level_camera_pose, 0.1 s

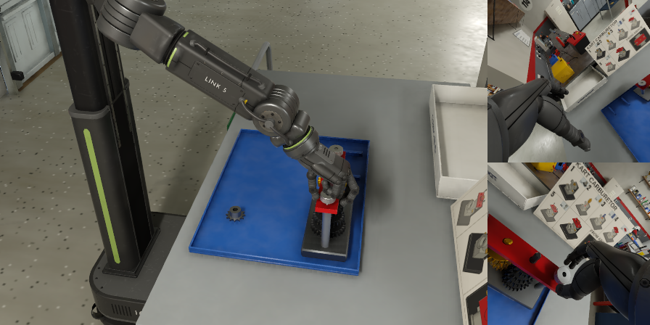R 133 641 790, 0 100 0, 97 0 -26, 37, tips 12 15 104, 20 64 105, 6 65 105, -8 34 52, -18 33 48. L 122 311 1202, 0 100 0, -98 0 22, 81, tips 13 10 103, 18 -89 104, 3 -90 105, -11 -90 102, -24 -88 86. Base. Camera 797, -2 58 82, 100 4 0
R533660447500600500597500474037t500500500i500500500m500500500r500500500l500500500 L531578551500600500402500522081t500500500i500500500m500500500r500500500l500500500 B500500500

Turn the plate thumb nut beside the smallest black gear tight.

R536660446500600500597500474037r500501502l500500502
